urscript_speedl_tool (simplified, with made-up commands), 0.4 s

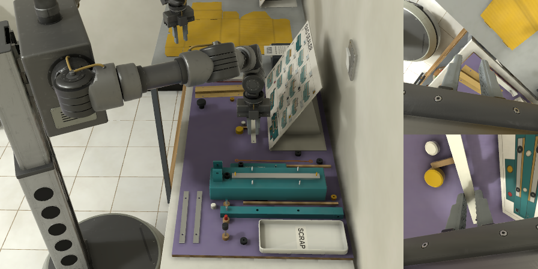R 117 1123 1316, 0 100 -5, 100 -1 -6, 15. L -137 988 1733, 0 100 0, 90 0 44, 28. Base. Camera 1973, -4 65 76, 100 6 0

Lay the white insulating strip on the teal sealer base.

right: speedl(in_tool([-0.176, 0.097, -0.065, -0.06, 0.04, -1.16]), a=5)
right: rq_move(229)
left: speedl(in_tool([0.000, 0.000, 0.000, 0.00, 0.00, 0.00]), a=5)
left: rq_move(189)
set_base([0.000, 0.000, 0.000])
